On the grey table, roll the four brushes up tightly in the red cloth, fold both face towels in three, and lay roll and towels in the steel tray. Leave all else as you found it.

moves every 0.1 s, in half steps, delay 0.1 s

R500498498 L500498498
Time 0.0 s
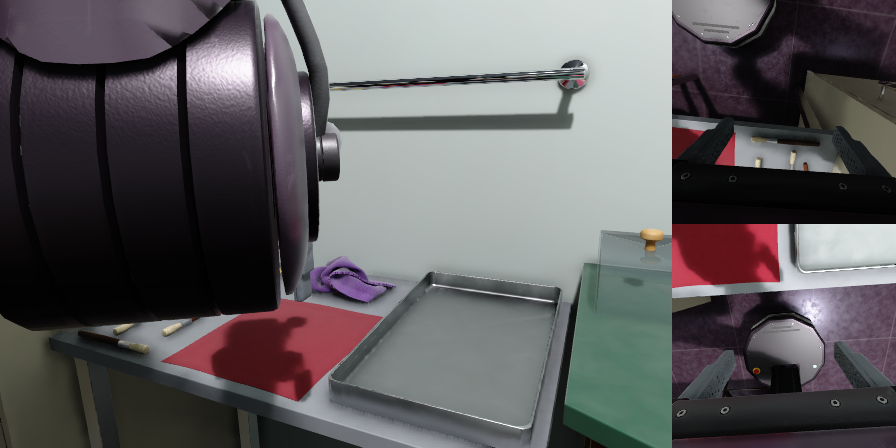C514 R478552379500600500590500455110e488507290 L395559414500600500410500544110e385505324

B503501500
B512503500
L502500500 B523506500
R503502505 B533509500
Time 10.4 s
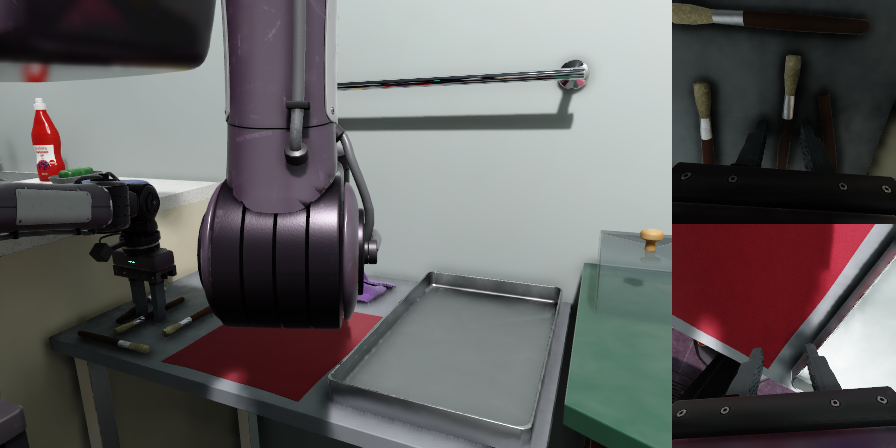C514 R492579414498600498598502520045e493525325 L412598466500600500412500547035e394525378

R530492477502458500500e507496478
R527490476502460500500e510498479
R527490476502460498500e510496479
R525490476500458498500e510496481
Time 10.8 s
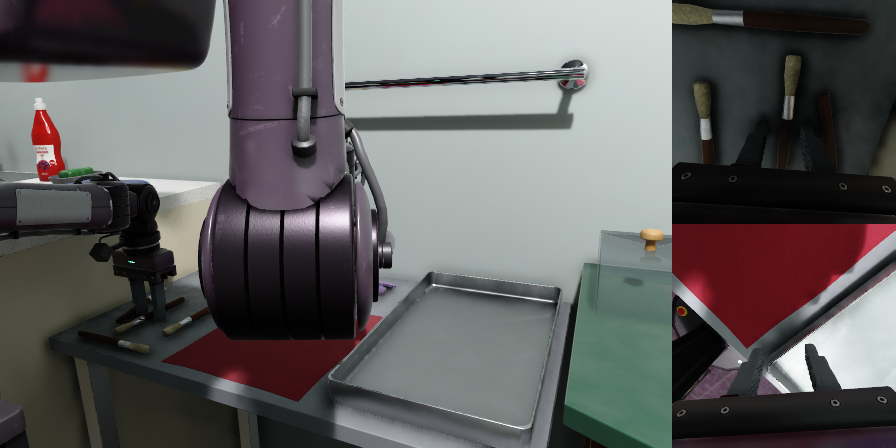C514 R497578410499600499589502545045e494524320 L412598466500600500412500547035e394525379

R525490476500460500500e510496481
R522490477502462500500e508496482
R520490477502464500500e508496482
R518490480502468500500e509496486
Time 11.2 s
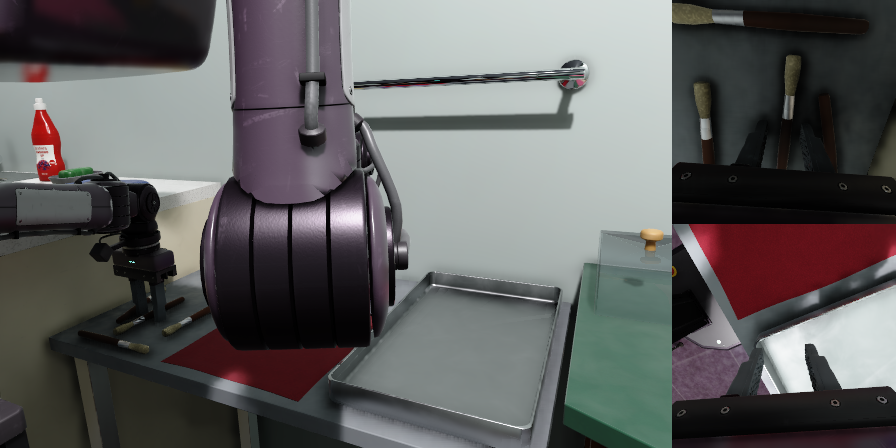C514 R502576405499600499572501570045e496523315 L412598466500600500412500547035e394525379

R517490482500472500500e508496488
R513492483500476498500e506496490
R511494485502480498500e506496490
R508494490502484500500e505498493
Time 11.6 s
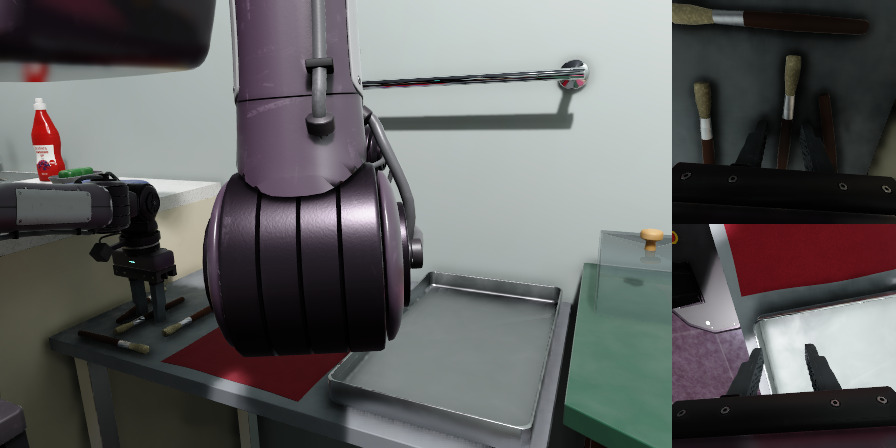C514 R506574401500600499553500585045e497522312 L412598466500600500412500547035e394525379

R505496493500488500500e502500498
R501498496500494500500
hold
R500498498
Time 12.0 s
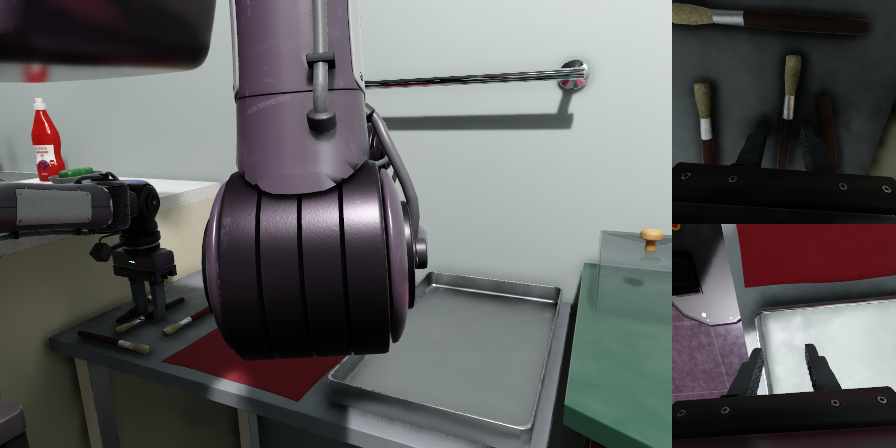C514 R507573400500600500547500588045e498522311 L412598466500600500412500547035e394525379

hold
hold
L502498500498500500500
L502496502498500500496
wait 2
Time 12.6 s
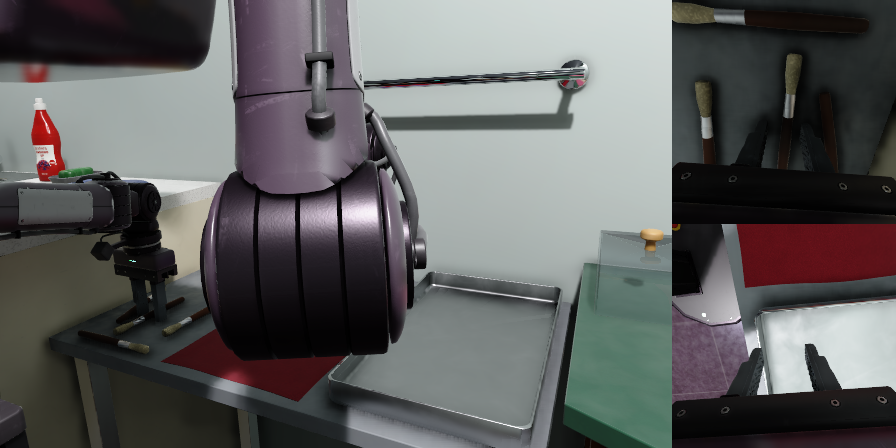C514 R507573400500600500547500588045e498522310 L412598466500600499412500547035e394525379

hold
hold
L500498498500500500496
hold
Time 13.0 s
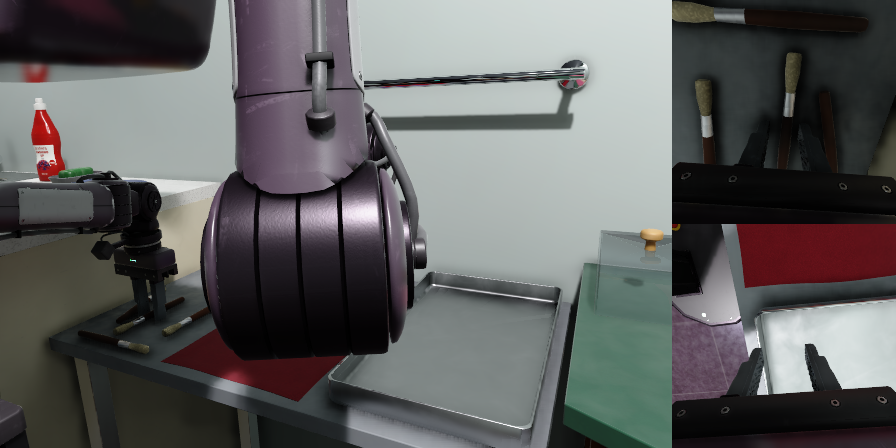C514 R507573400500600500547500588045e498522310 L412598466500600499412500547031e394525379

L500500500500500500496
hold
L500498498500500502496
hold
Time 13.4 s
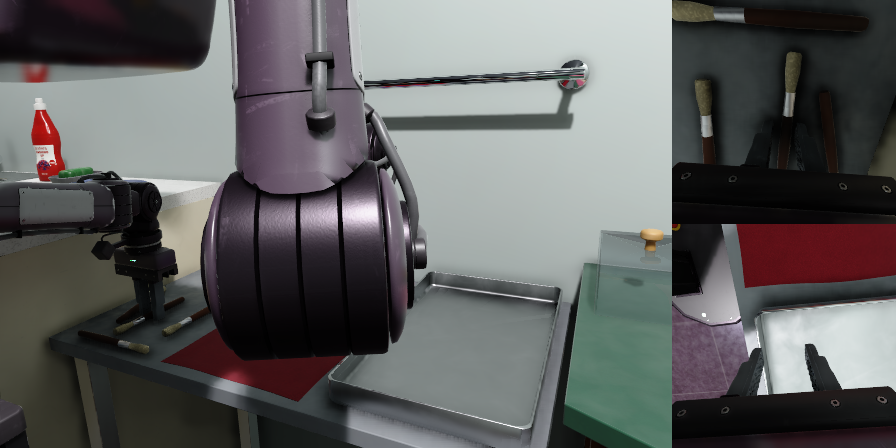C514 R507573400500600500547500588045e498522310 L412598466500600499412500547023e394525380

L500498498500500500496
hold
L500500498502500500496
L500500498
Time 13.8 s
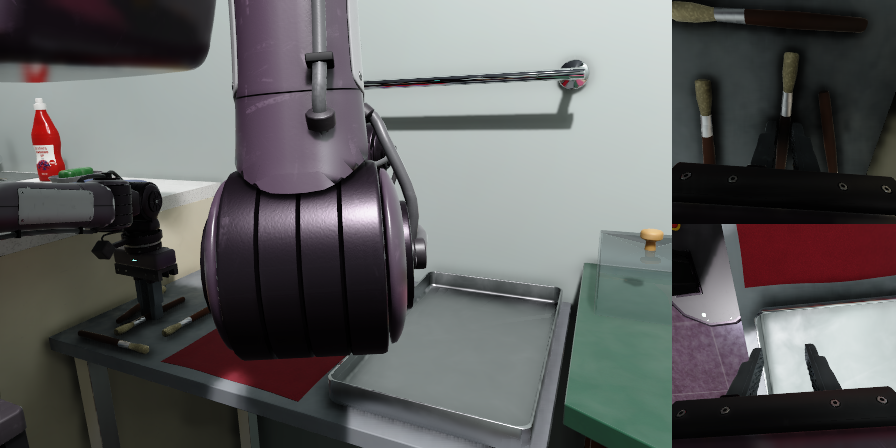C514 R507573400500600500547500588045e498522310 L412597466499600499412500547016e393525380

L500498498500500500496
L500498498500500500505
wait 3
L502482498500502500500
L505466495500504498500
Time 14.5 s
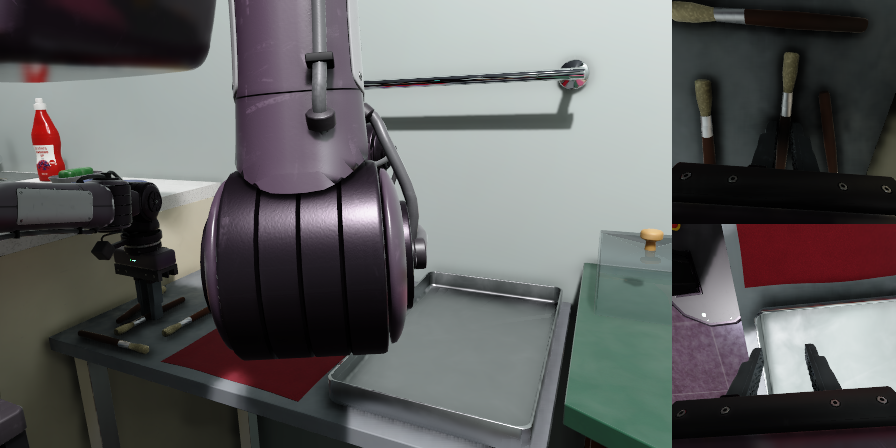C514 R507573400500600500547500588045e498522310 L412598466499600500412500547015e393525379

L507462492500506498500
L508464490500506500500
L510472488500506500500
L510480490500508500500
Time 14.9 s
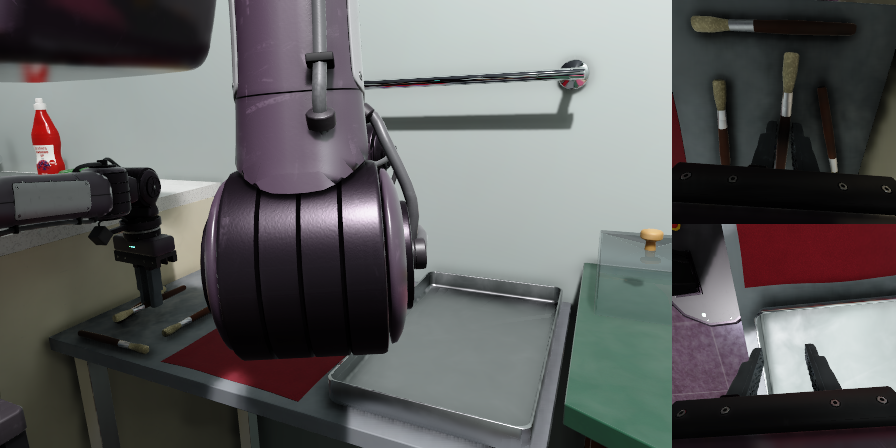C514 R507573400500600500547500588045e498522310 L414590465500600500413500550015e393525377

L514488489500518500500
L517494486500528500500
L521498483500532500500
L524498480500532500500
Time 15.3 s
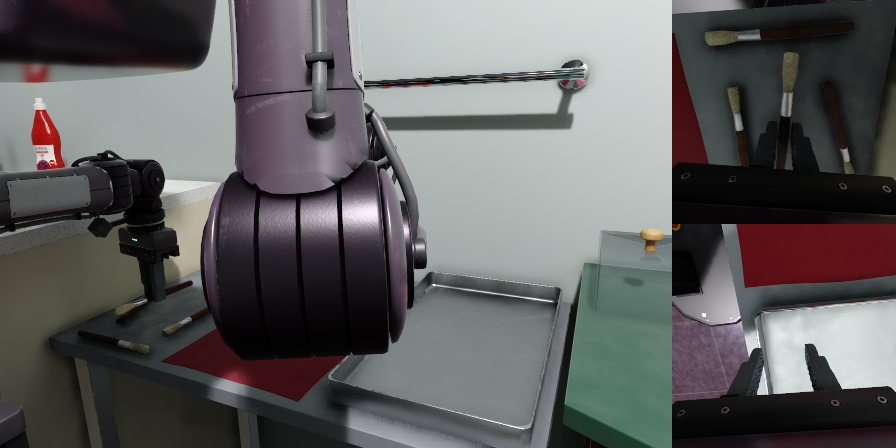C514 R507573400500600500547500588045e498522310 L417587462500600500421500561015e393525376

L532498477500534498500
L536498476500534498500
L539498473500534500500
L541498473500534500500
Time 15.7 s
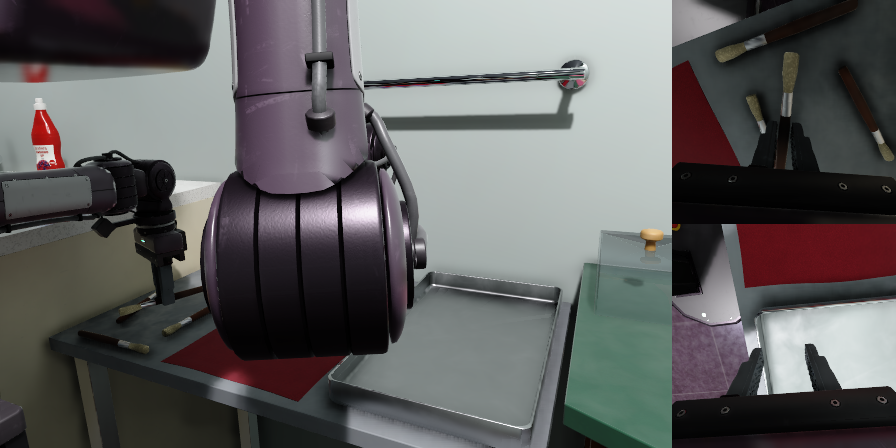C514 R507573400500600500547500588045e498522311 L423587458500600500439501579015e392525374

L543498470500532500500
L545498470500532500500
L547498469500534498500
L549498469500534498500
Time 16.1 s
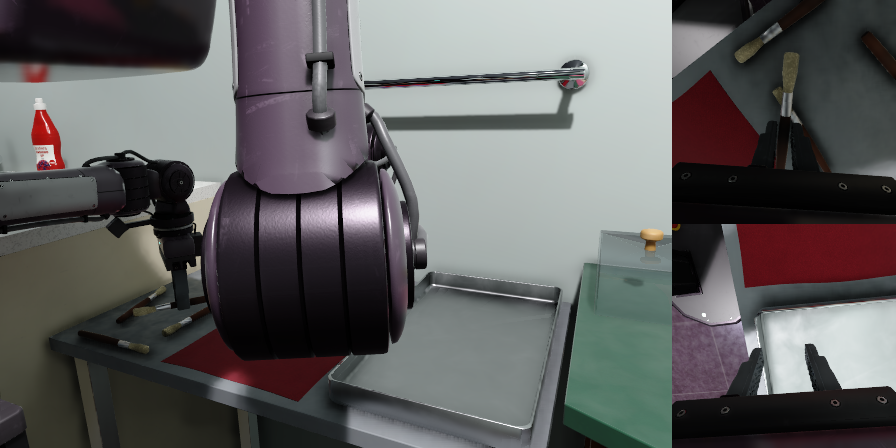C514 R507573400500600500547500588045e498522311 L433587452500600500461500592015e389525374

L549498469500532500500
L547498469500534500500
L547498469500534498500
L547498469500532498500
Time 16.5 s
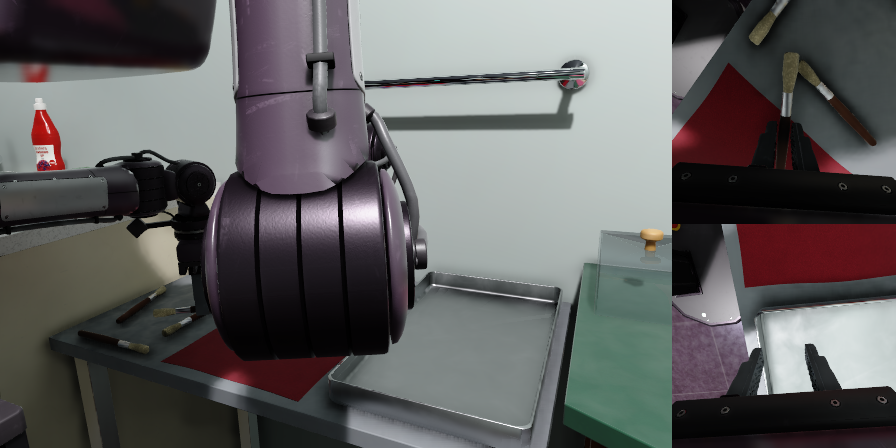C514 R507573400500600500547500588045e498522311 L442587446500600500482500598015e388525375

L545498470500532500500
L541498473500534500500
L537498473500534500500
L535500474500534500500
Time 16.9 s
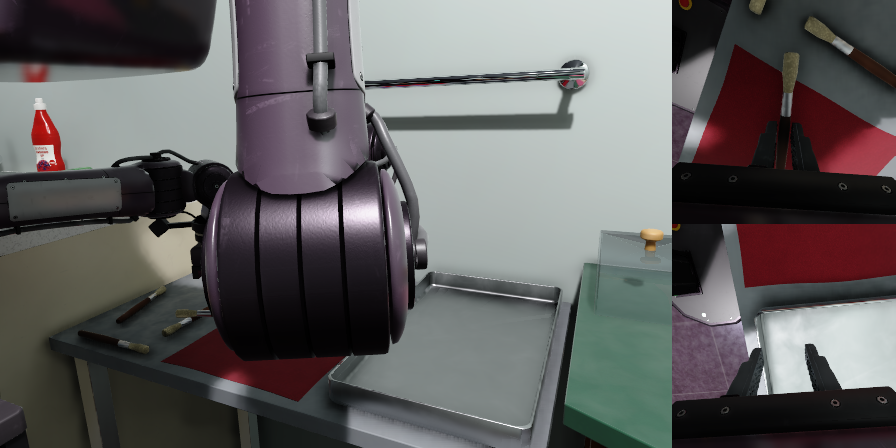C514 R507573400500600500547500588045e498522311 L454587439500600500511500599015e389525378

L534500478500534498500
L531500481500532498500
L526504480500522500500
L524508480502512500500
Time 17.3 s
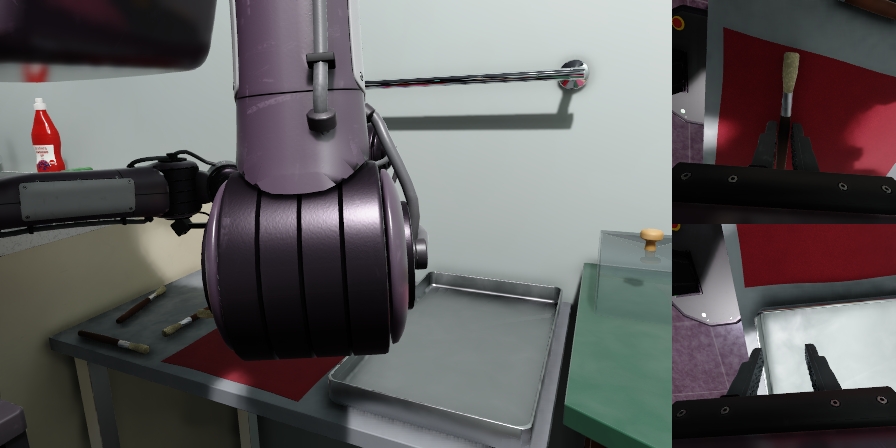C514 R507573400500600500547500588045e498522311 L461587434500600499536501593015e391525381

L523516483500508500500
L521524483500508498500
L518524488500508498500
L512522491500508500500
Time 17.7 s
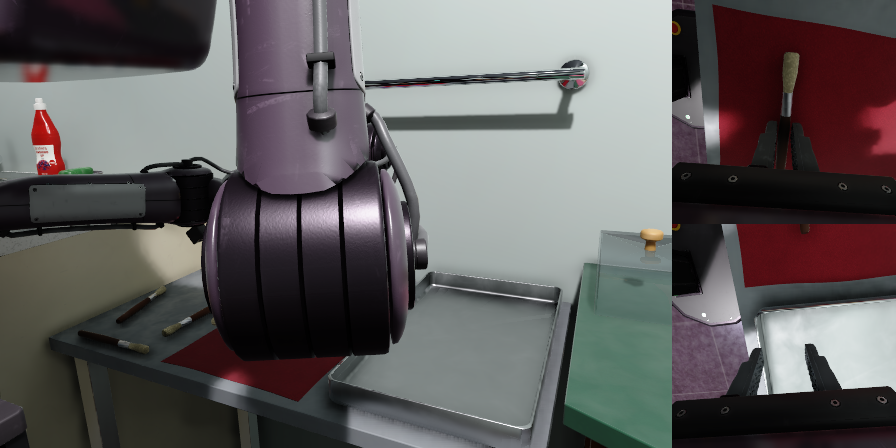C514 R507573400500600500547500588045e498522310 L467590431500600500544500590015e391525384

L505518495
L500516498
L498514498
L498512498
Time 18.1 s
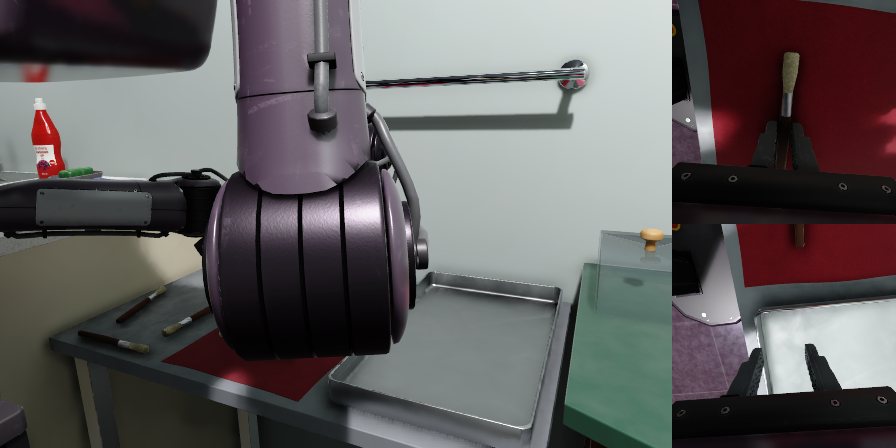C514 R508573400500600500547500588045e498522310 L468595430500600500547500588015e392525387

hold
hold
hold
L500500498
L500502498502500500513
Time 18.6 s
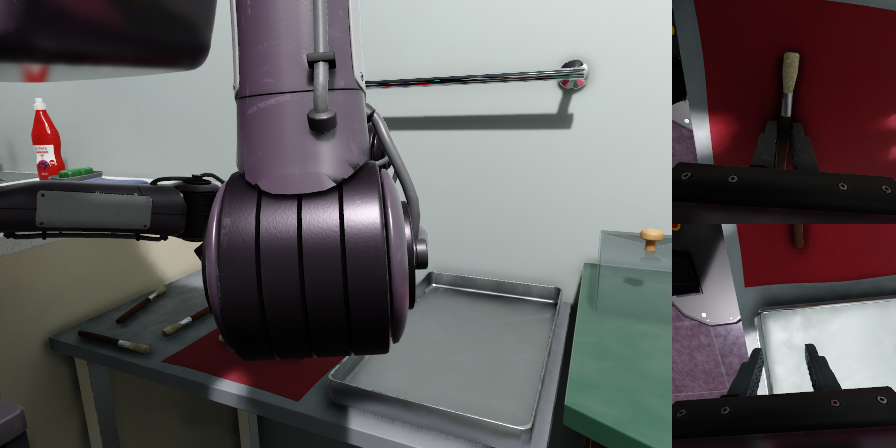C514 R507573400500600500547500588045e498522310 L468597430500600500547500588015e392525387

hold
hold
hold
hold
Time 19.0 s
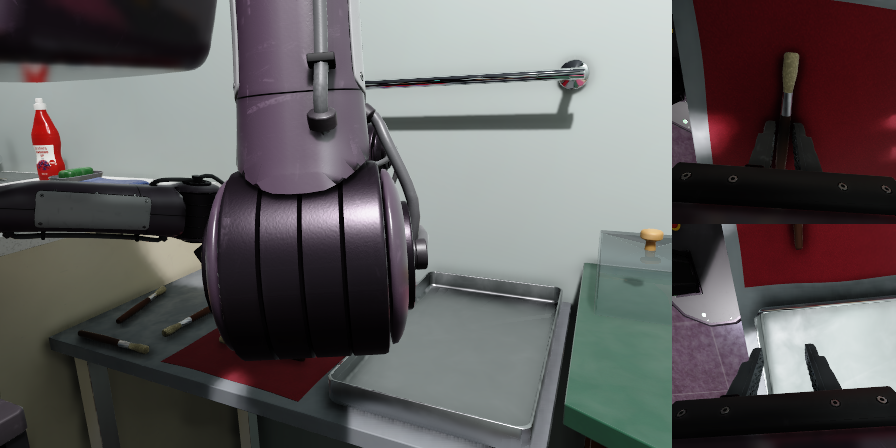C514 R507573400500600500547500588045e498522310 L468597430500600500547500588018e391525388

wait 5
L498498498500500500503
L498490498
L498480500
L498470500
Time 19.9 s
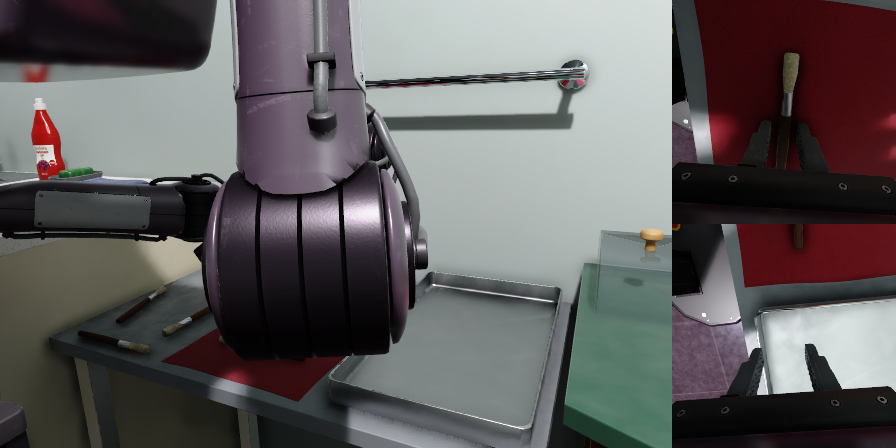C514 R507573400500600500547500588045e498522310 L468596430500600500547500588028e391525387

L498464498
L496468499
L494476501500498500505
L495486503500486500500
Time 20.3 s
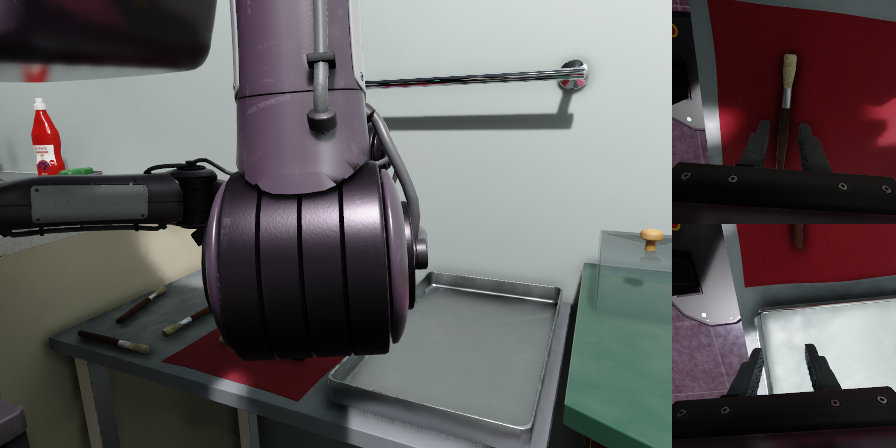C514 R507573400500600500547500588045e498522310 L468590430500600500547500588031e392525384

L493494506500472500500
L488498509500466500500
L483498514500466500500
L480498519500466500500
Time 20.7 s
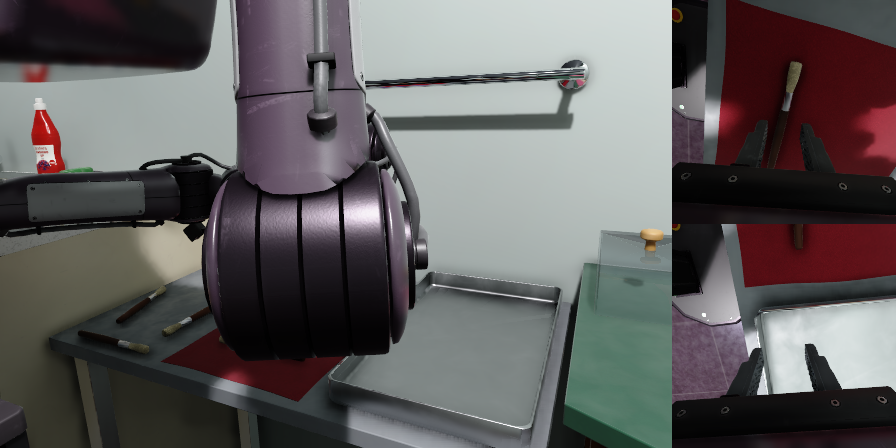C514 R508573400500600500547500588045e498522310 L466588431500600500531500595036e391525383

L478498521500466500500
L474500522500466500500
L471500525500466500500
L470498529500464500500
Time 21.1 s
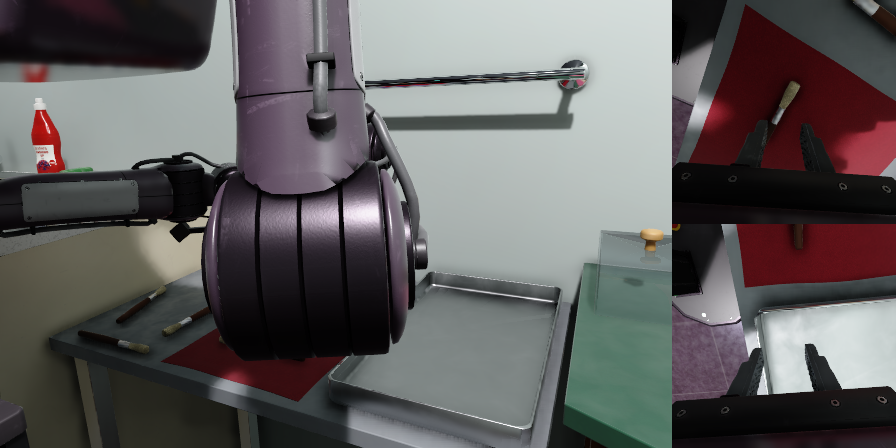C514 R507573400500600500547500588045e498522310 L461588436500600500505500600036e390525381

L468498532502464500500
L466498532502466500500
L464498532500466500500
L466498532500466500500
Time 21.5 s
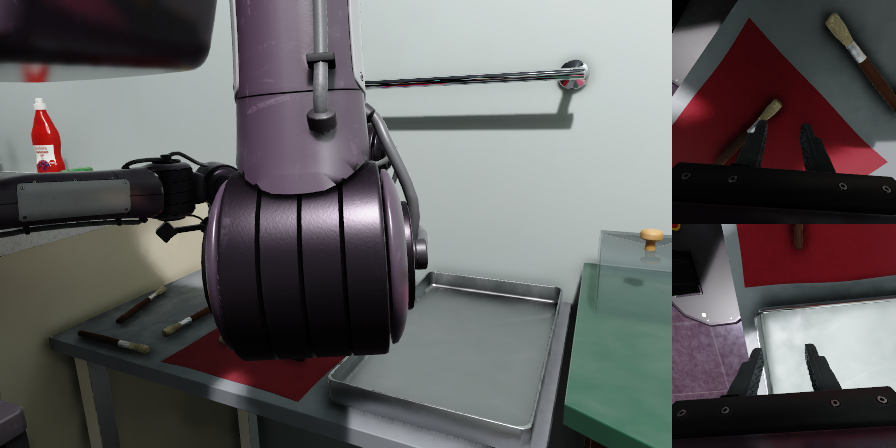C514 R507573400500600500547500588045e498522310 L454588443501600500478500598036e390525380

L466500532500466502500
L466498534500466500500
L468498533500466500500
L470498529500466500500
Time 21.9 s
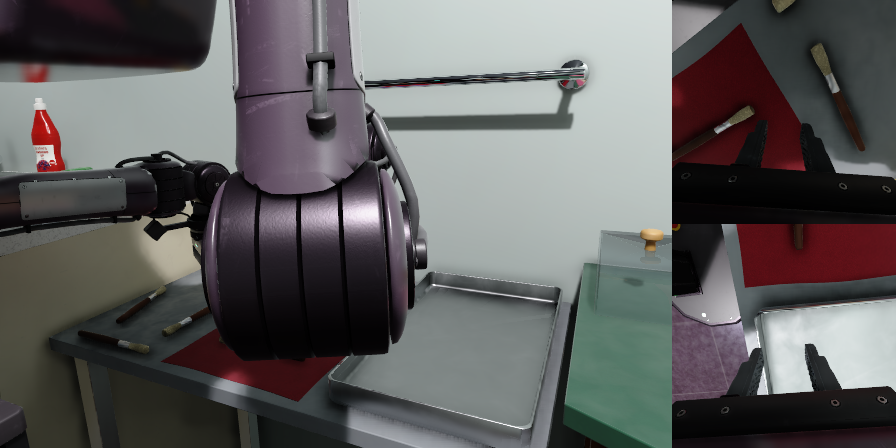C514 R507573400500600500547500588045e498522310 L447588451500600500454500589036e391525379

L469498527500466500500
L473500526500466500500
L476500524502466502500
L480498521502466502500
